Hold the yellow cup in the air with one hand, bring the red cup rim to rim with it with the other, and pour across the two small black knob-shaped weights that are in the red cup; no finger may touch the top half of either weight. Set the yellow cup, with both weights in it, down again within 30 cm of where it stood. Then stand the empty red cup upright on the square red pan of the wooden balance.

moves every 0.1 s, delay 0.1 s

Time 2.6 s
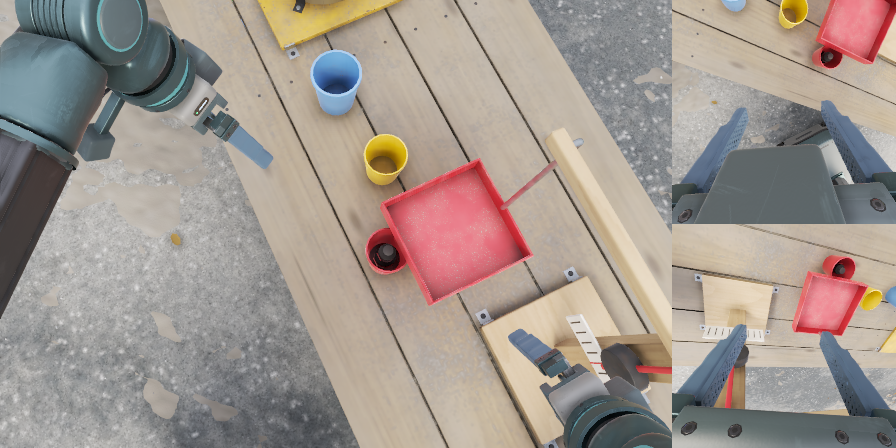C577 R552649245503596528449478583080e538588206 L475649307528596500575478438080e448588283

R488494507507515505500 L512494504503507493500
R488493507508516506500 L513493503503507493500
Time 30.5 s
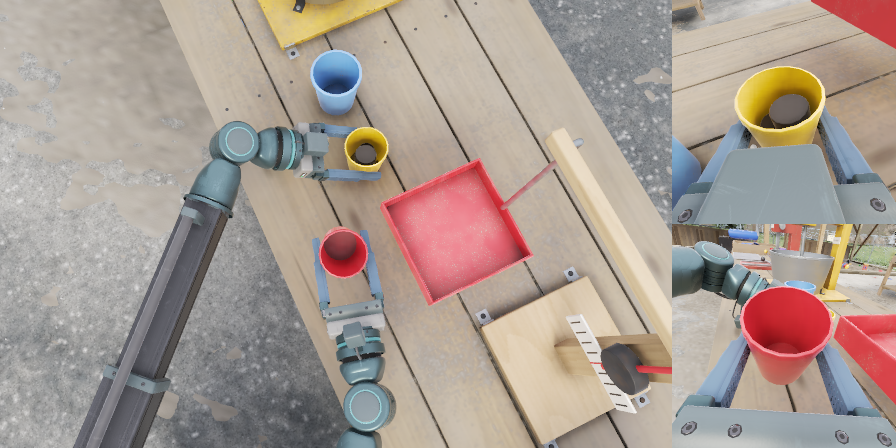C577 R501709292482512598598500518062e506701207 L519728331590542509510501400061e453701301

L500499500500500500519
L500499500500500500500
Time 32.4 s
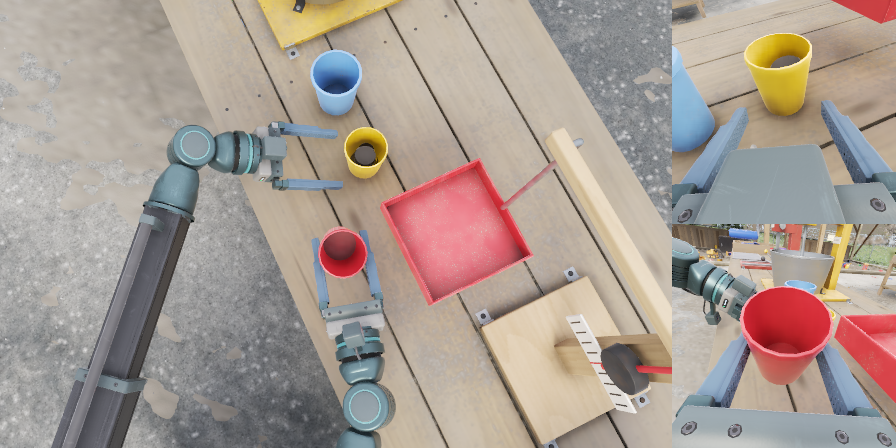C577 R501709292482512598598500518062e506701207 L503728329590543509510500400080e439701299

R500496500 L500496500
R500491500e500493501 L500491500e500493501
R500483499e500485500 L500483499e500485501
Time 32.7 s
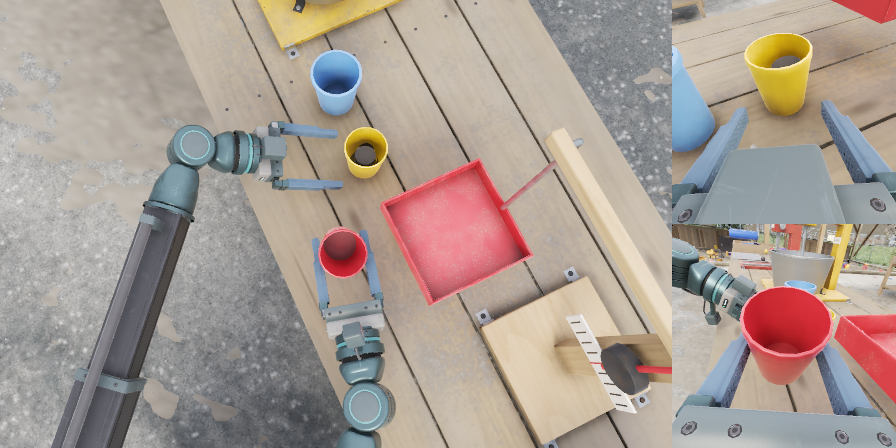C577 R501709292482512598598500518062e506700207 L503728329590543509510500400080e439700299

R500475499e500480500 L500475499e500480500
R500471499e500478500 L500470499e499478500
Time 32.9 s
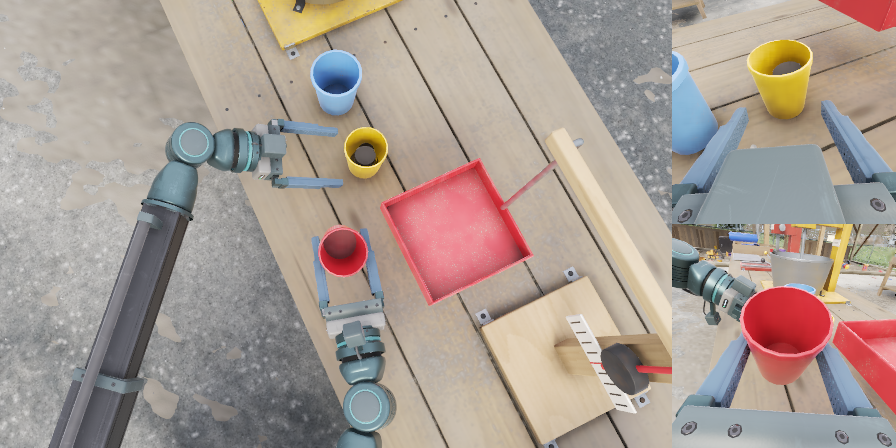C577 R501706292482512598598500518062e506698207 L503725329590543509510500400080e439698299

R500470499e500478500 L500469499e498478500
R500472499e500478500 L500472499e499478501
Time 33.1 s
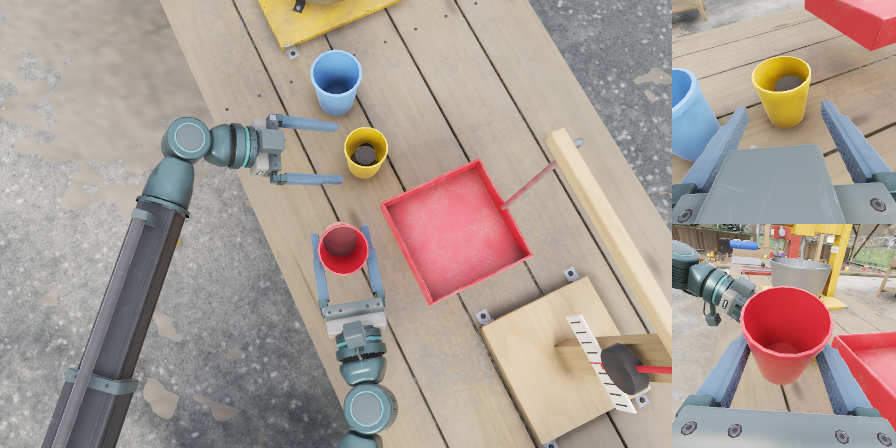C577 R501700292482511598598500518062e506692207 L503719329591542509510500400080e439692299

R500474499e500478500 L500474500e500478501
R500475499e500478501 L500474500e500478501
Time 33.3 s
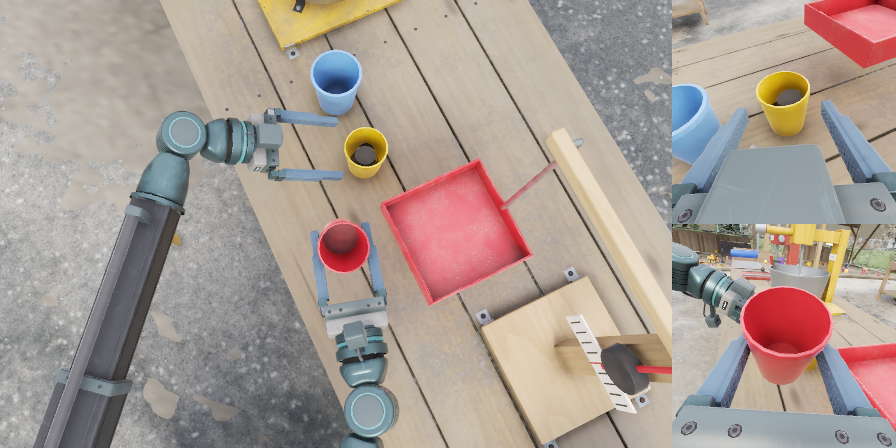C577 R501695292482511598598500518062e506687207 L503714329591541509510500400080e439687299

R500478499e500478501 L500477499e501478501
R499484499e500482501 L500484499e501482500
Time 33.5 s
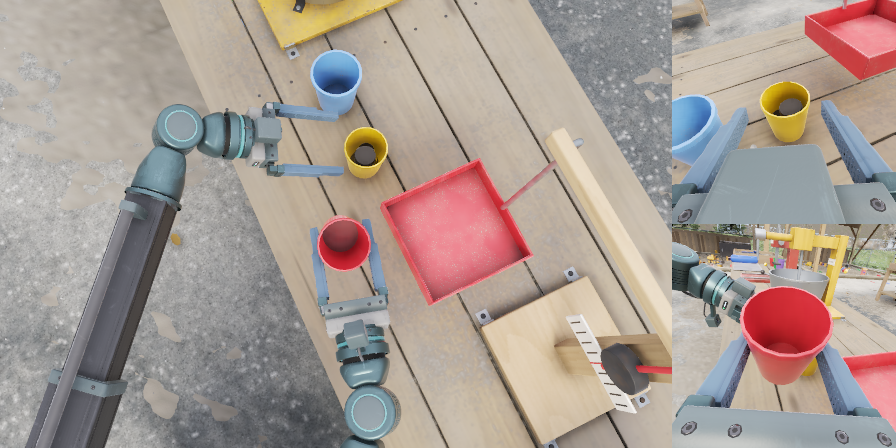C577 R501690292482511598598500518062e506682207 L503709329591541509510500400080e439682299

L500492499
R500498500
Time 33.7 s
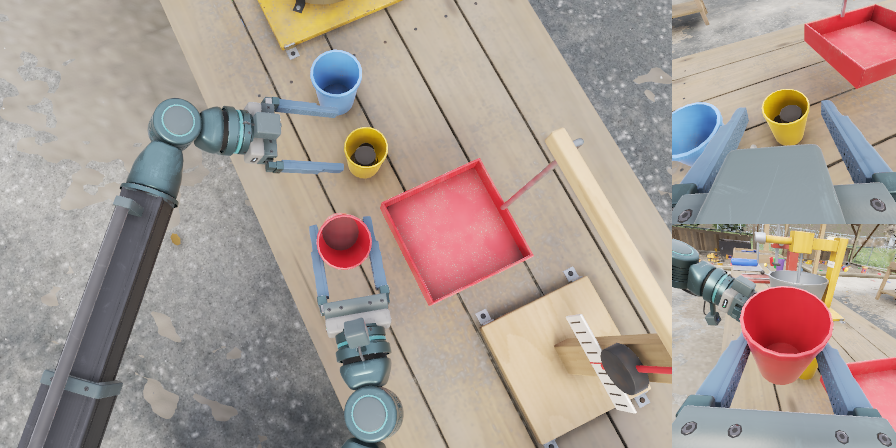C577 R501686292482512598598500518062e506678207 L503705329590542509510501400080e439678299

hold
R500498499
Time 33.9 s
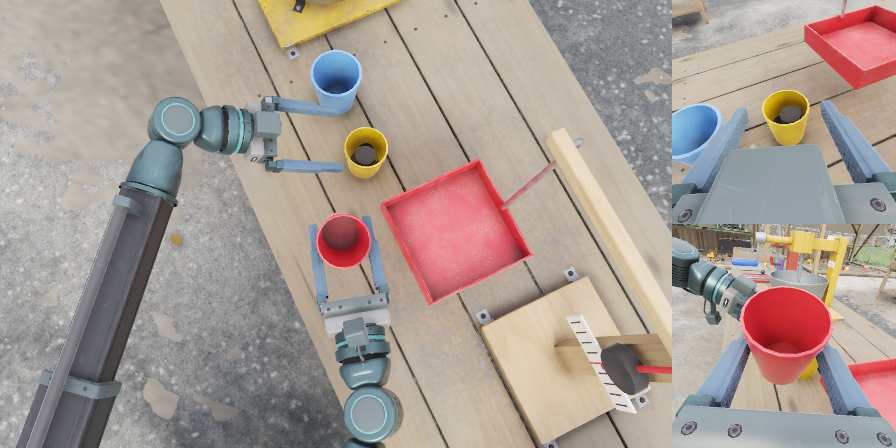C577 R501686292482512598598500518062e506678207 L503705329590543509510500400080e439678299

hold
R503498500
R511498501
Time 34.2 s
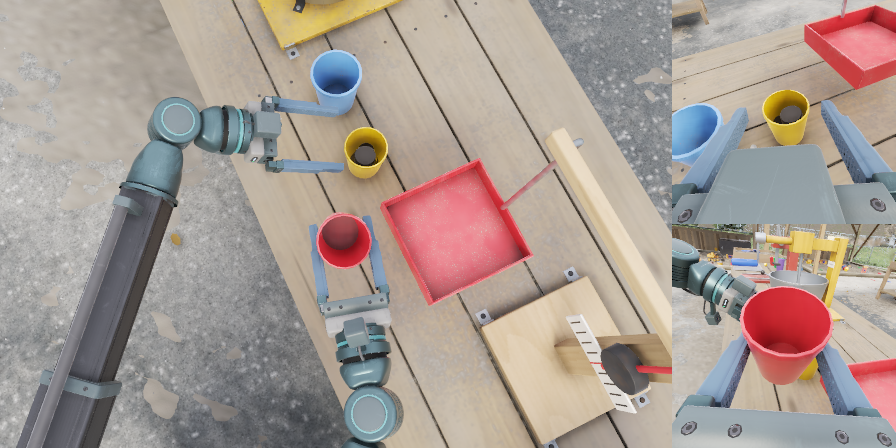C577 R501686292482512598598500518062e506678207 L503705329590542509510500400080e439678299

R522498503
R533498505
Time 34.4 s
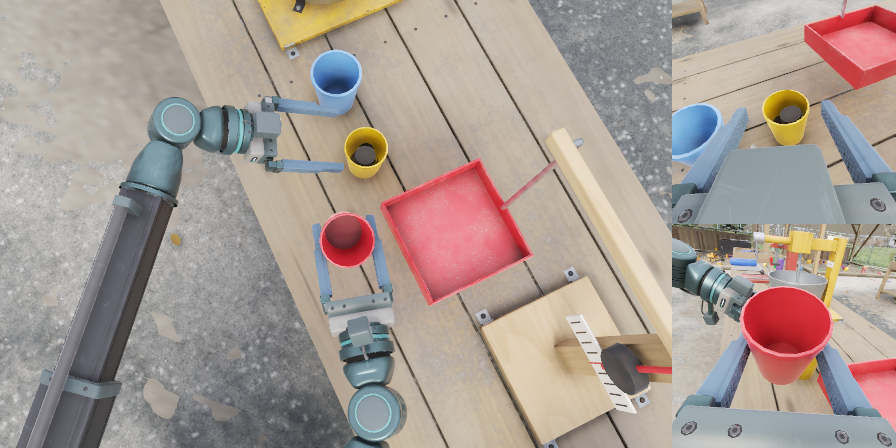C577 R503686293482512598598500518062e508678207 L503705329590542509510500400080e439678299

R540498506
R542500506499500500500
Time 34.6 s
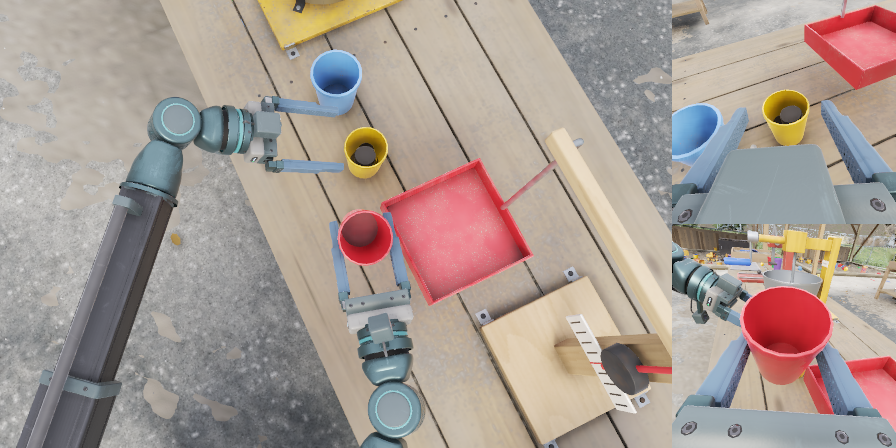C577 R510686294482512598598500518062e514678209 L503705329590542509510500400080e439678299

R539503506498500499500
R536509505495501499500
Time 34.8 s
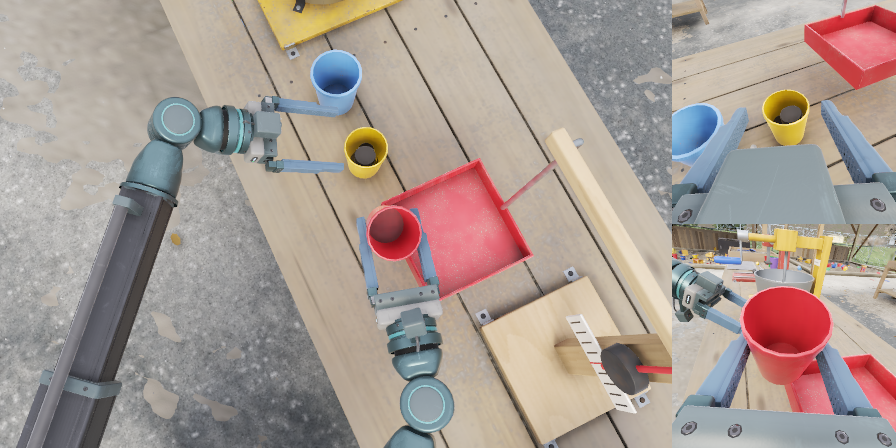C577 R519686296482513597598500519062e522678211 L503705329590542509510500400080e439678299

R531516504492501499500
R525520503490500498500
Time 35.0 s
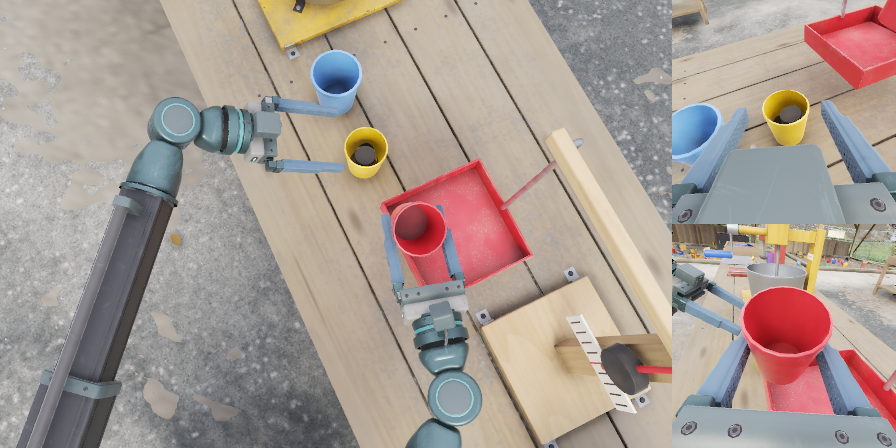C577 R528689297482516597598500518062e529678213 L503705329590542509510500400080e439678299

R521522502489500498500
R517521501489500498500
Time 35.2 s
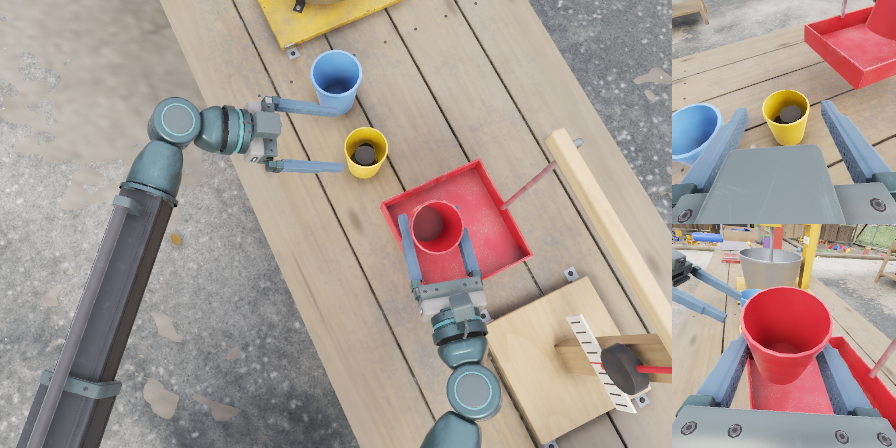C577 R533693298482523596598500518062e534678215 L503705329590542509510500400080e439678299

R514520500489500498500
R512519500490500498500
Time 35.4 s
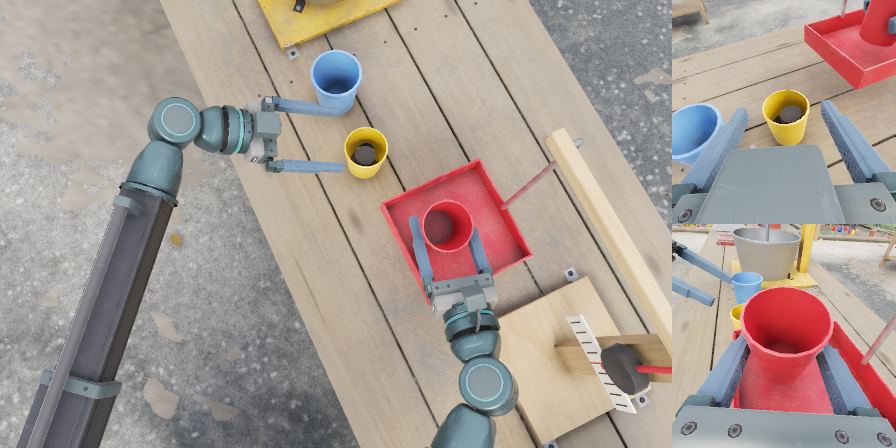C577 R537698298483531593598500518062e537678217 L503705329590542509510500400080e439678299

R510516500491500498500
R508511500493500498500
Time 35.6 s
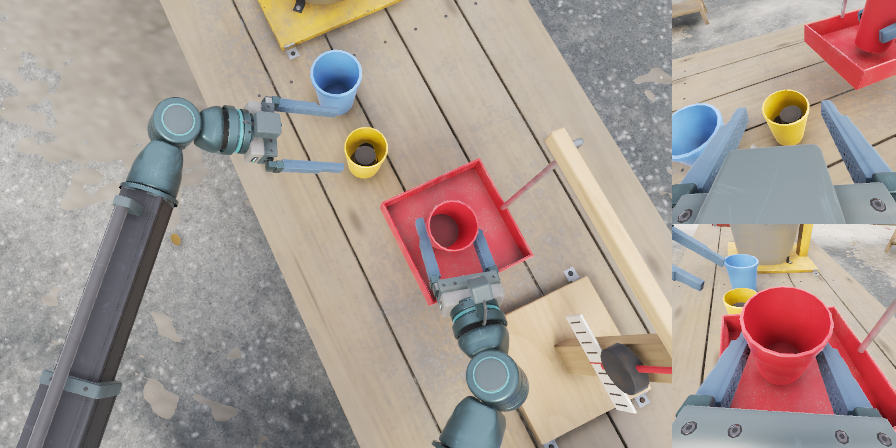C577 R540703298483539591598500518062e539678219 L503705329590542509510501400080e439678299

R505506500496500499500
R502502499
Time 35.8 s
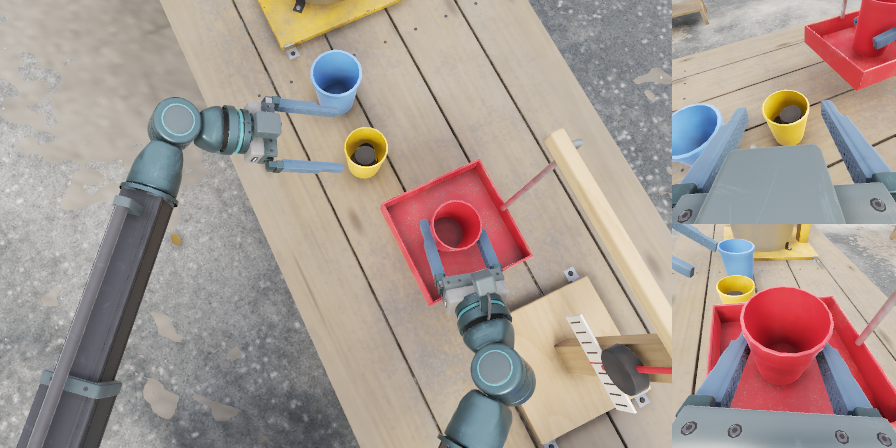C577 R542706299484544588598500518062e541678221 L503705329590542509510500400080e439678299

R500499499499500500500
hold
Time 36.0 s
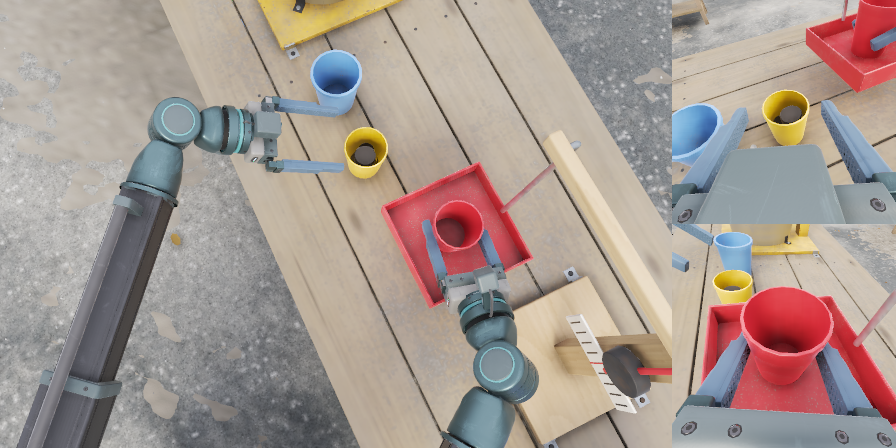C577 R543707299484545588598500518061e541678221 L503705329590542509510500400080e439678299

hold
hold
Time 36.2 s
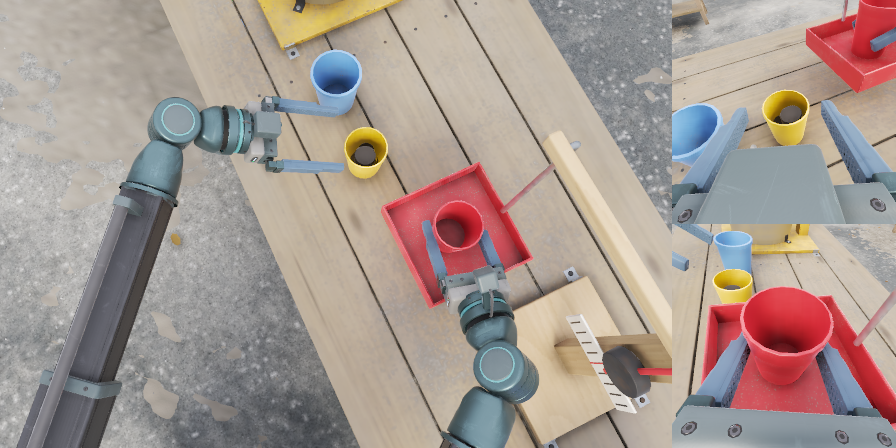C577 R543707299484546588598500518061e541678221 L503705329590542509510500400080e439678299

hold
hold
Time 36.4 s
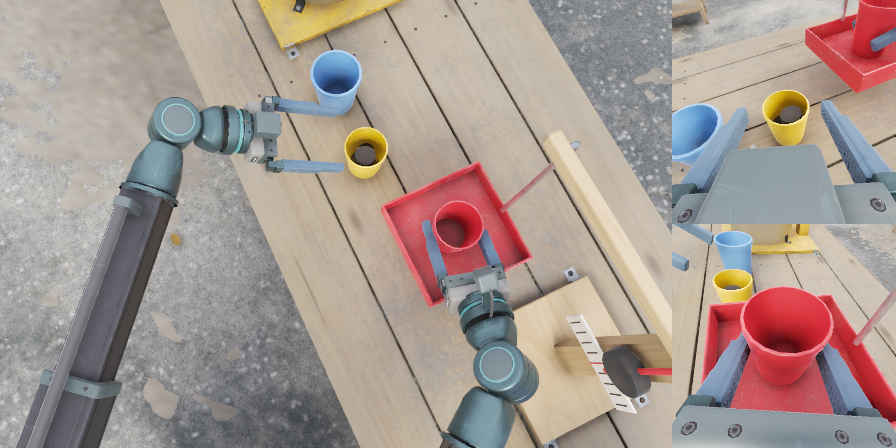C577 R543707299484545588598500518061e541678221 L503705329590542509510500400080e439678299

R499497500
hold
hold
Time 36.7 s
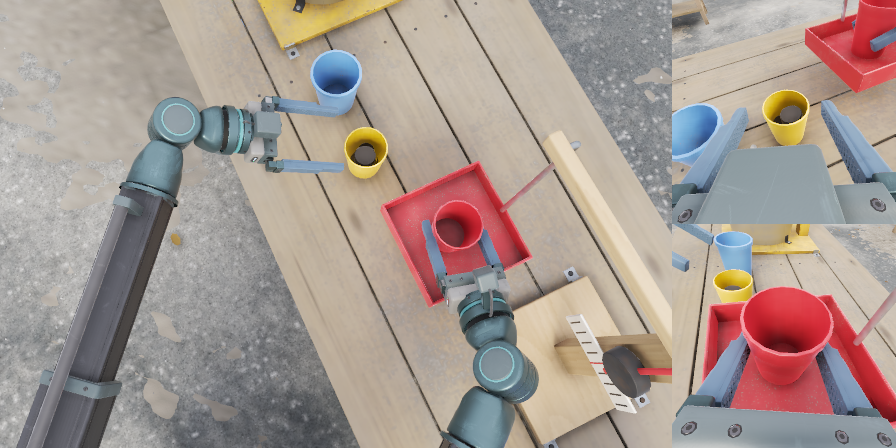C577 R542707299484545588598500518061e541678221 L503705329590542509510500400080e439678299

R500497499500500500519
hold
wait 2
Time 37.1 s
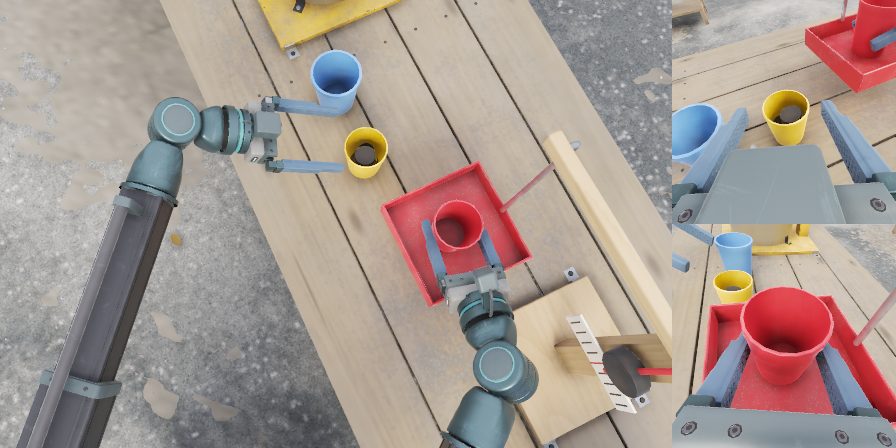C577 R543707299483545588598500518061e541678221 L503705329590542509510500400080e439678299

hold
hold
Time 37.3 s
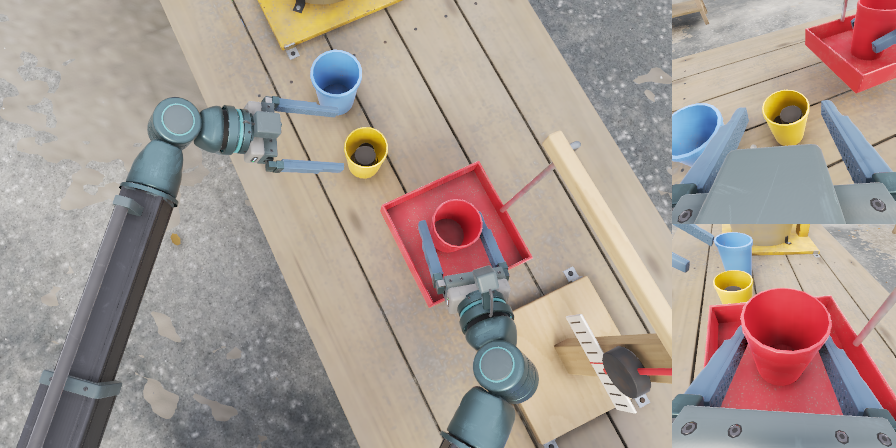C577 R543707299484545588598500518079e541678221 L503705329590542509510500400080e439678299

hold
R501498494
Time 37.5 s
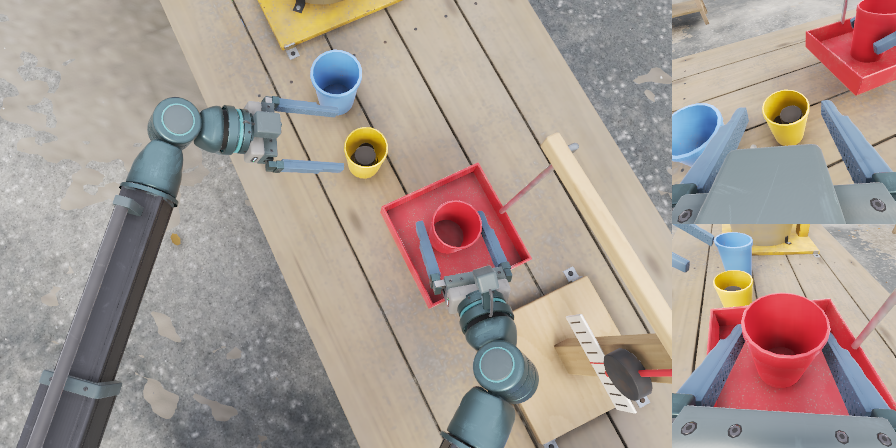C577 R543707299484545588598500518080e541678221 L503705329590542509510500400080e439678299

R502498485
R504493475502500500500
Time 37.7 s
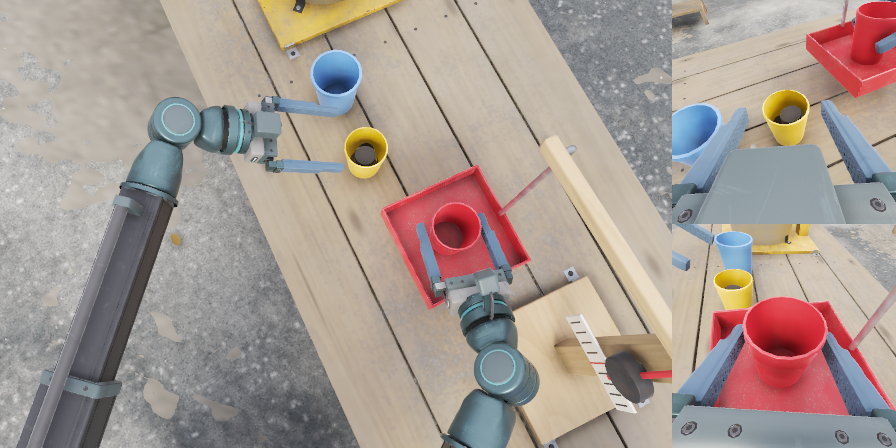C577 R543707297484545588598500518080e541678220 L503705329590542509510500400080e439678299

R505486468506500501500
R506479467509500502500
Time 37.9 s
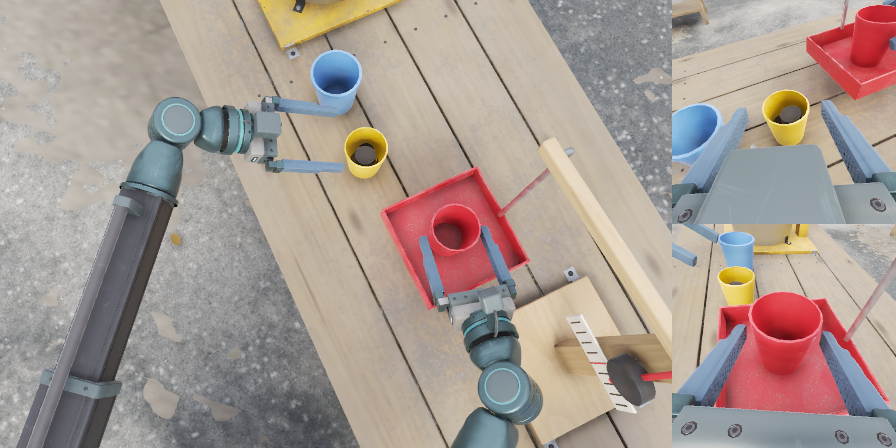C577 R544705291483543589598500518080e542678215 L503705329590542509510500400080e439678299

R505473470512500502500
R505475473511500502500
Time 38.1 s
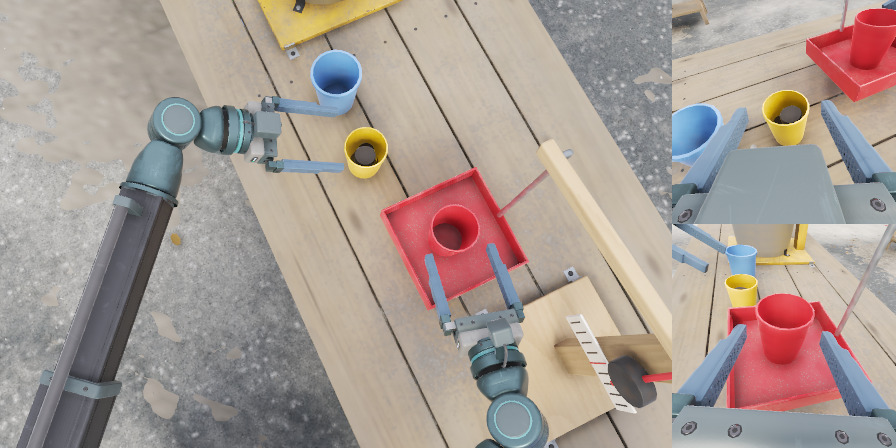C577 R545701284483536592598500518080e543678207 L503705329590542509510500400080e439678299

R505481473508500501500
R503489481
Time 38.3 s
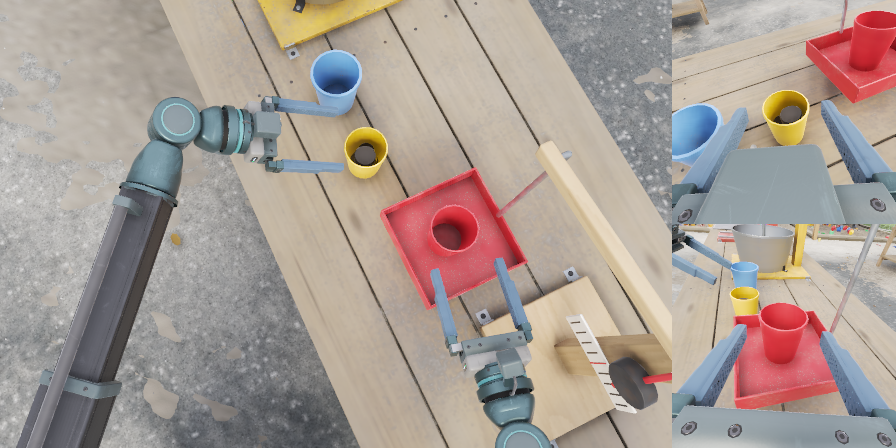C577 R546696278482528594598500518080e543678200 L503705329590542509510500400080e439678299

R501494492502500500500
R500497499
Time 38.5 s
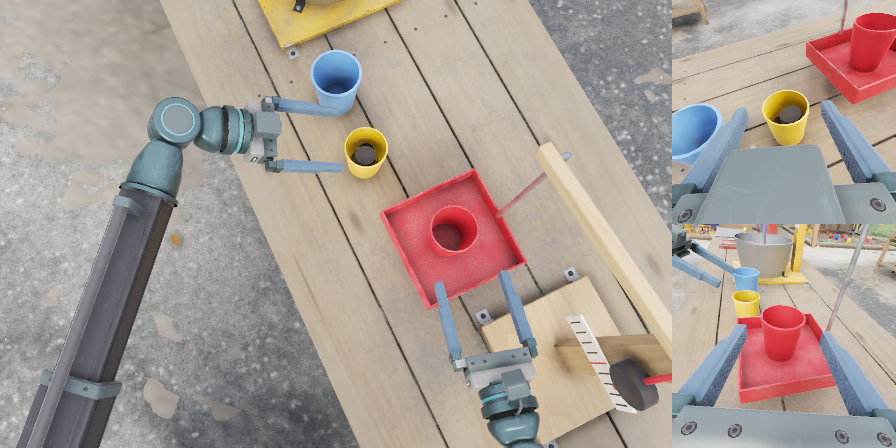C577 R547695275482526595598500518080e544678195 L503705329590542509510501400080e439678299

hold
hold
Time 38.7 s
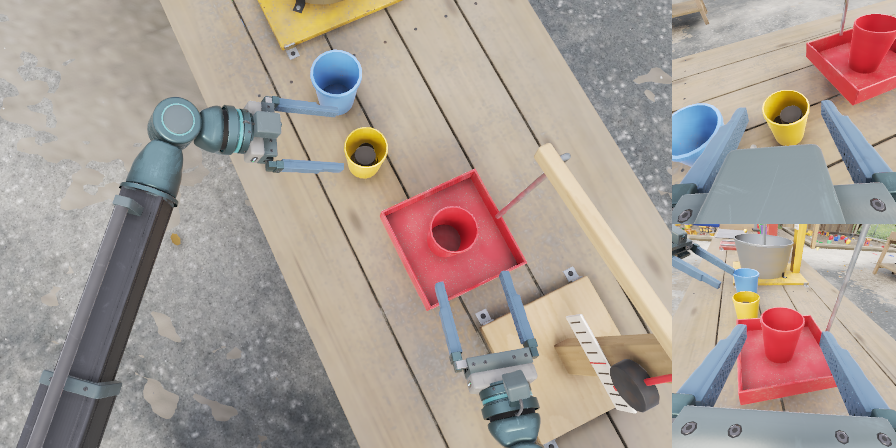C577 R547694275482526595598499518080e544678194 L503705329590542509510500400080e439678299

hold
hold
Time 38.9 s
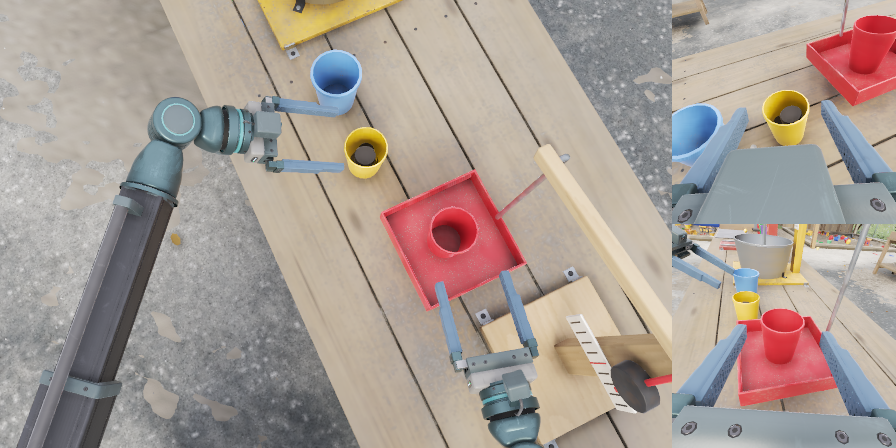C577 R547694275482526595598500518080e544678194 L503705329590542509510500400080e439678299

hold
hold
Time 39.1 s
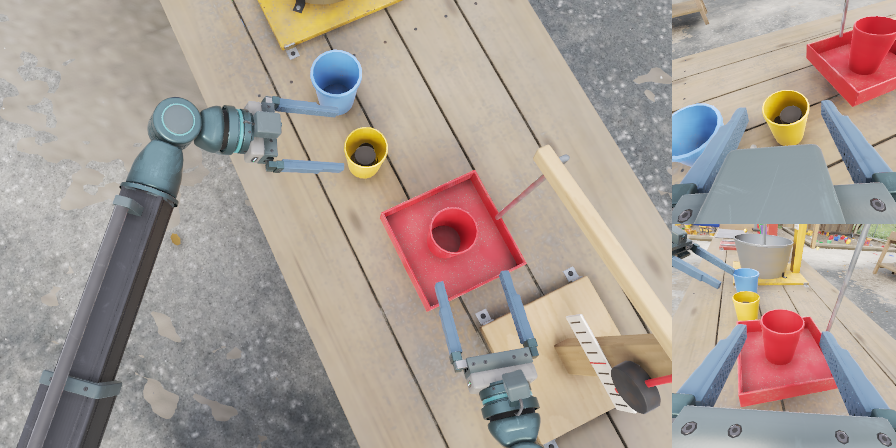C577 R547694275482526595598500518080e544678194 L503705329590542509510501400080e439678299

hold
hold
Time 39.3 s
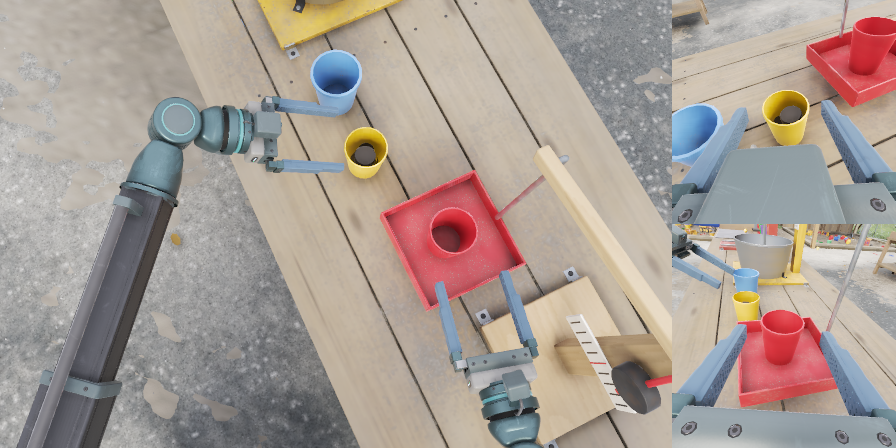C577 R547694275482526595598500518080e544678195 L503705329590542509510500400080e439678299

hold
hold
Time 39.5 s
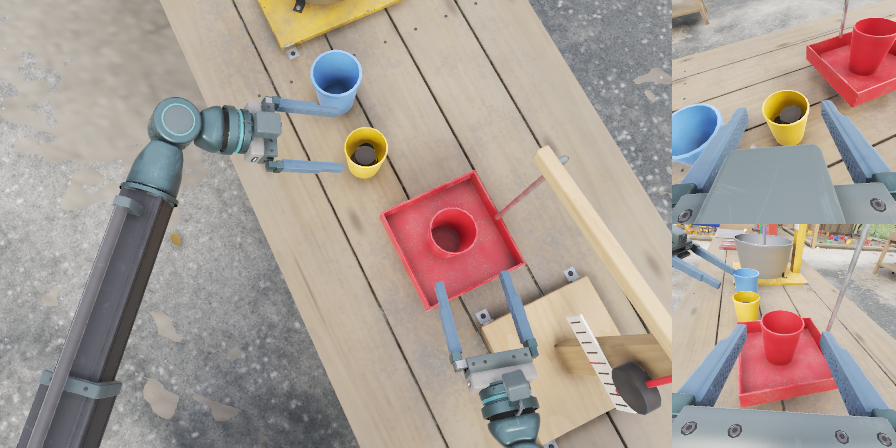C577 R547694275482526595598500518080e544678195 L503705329590542509510500400080e439678299

hold
hold
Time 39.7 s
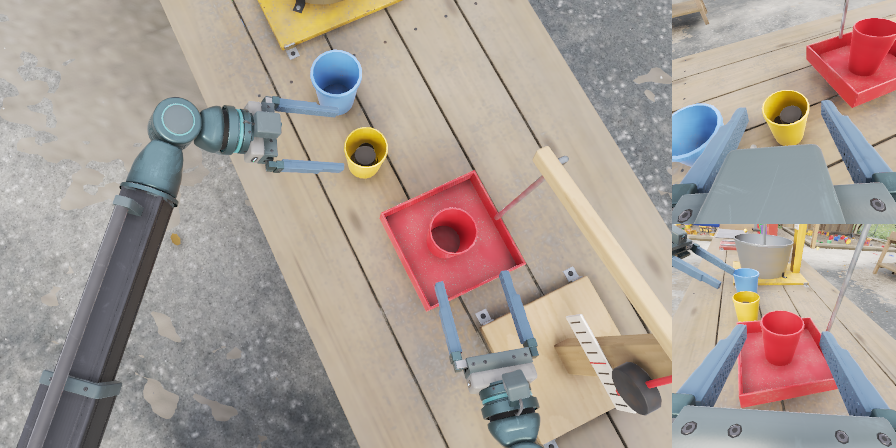C577 R547694275482526595598500518080e544678195 L503705329590542509510500400080e439678299

hold
hold
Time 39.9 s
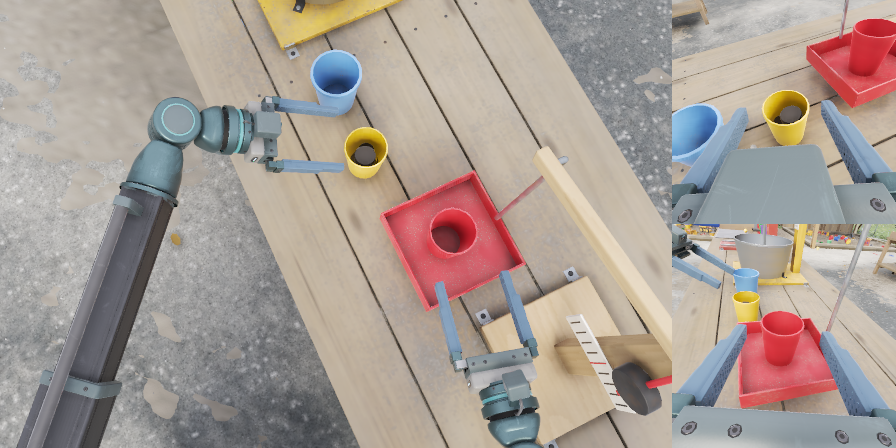C577 R547694275482526595598500518080e544678195 L503705329590542509510500400080e439678299

hold
hold
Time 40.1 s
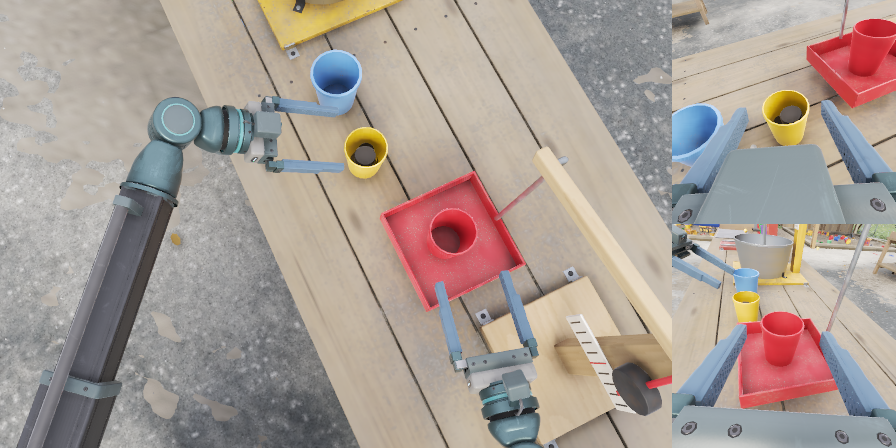C577 R547694275482526595598500518080e544678195 L503705329590542509510500400080e439678299

hold
hold
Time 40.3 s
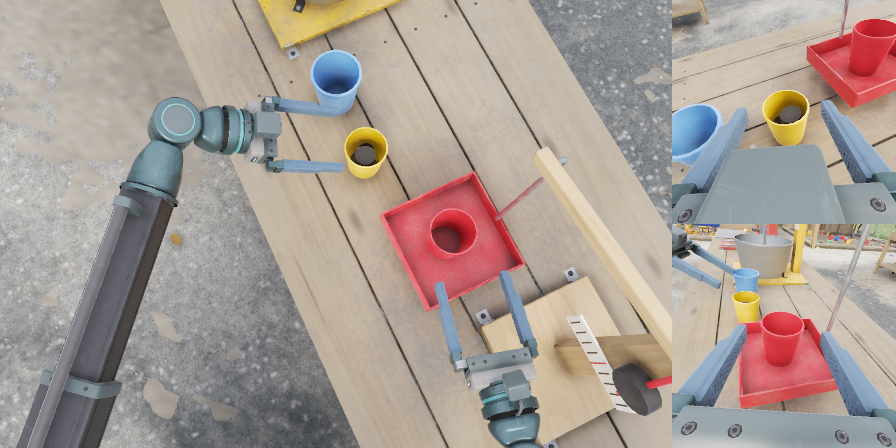C577 R547694275482526595598500518080e544678195 L503705329590542509510500400080e439678299

done
